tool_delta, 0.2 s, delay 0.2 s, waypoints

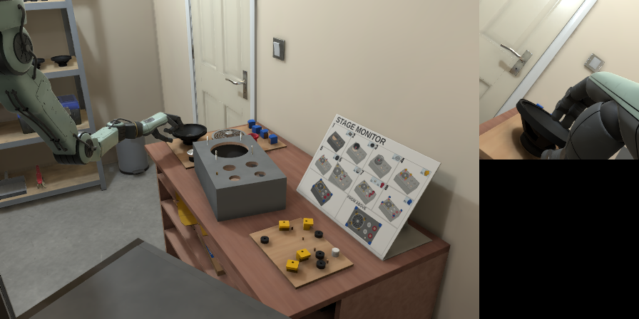R -291 671 1610, 59 71 39, 59 -71 39, 45, tips 20 24 149, 31 88 150, 8 88 150, -13 48 80. Base. Camera 747, -1 45 90, 100 2 0

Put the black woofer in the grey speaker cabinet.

R500500517501500500499t500499500i501500500m500500500r500500500
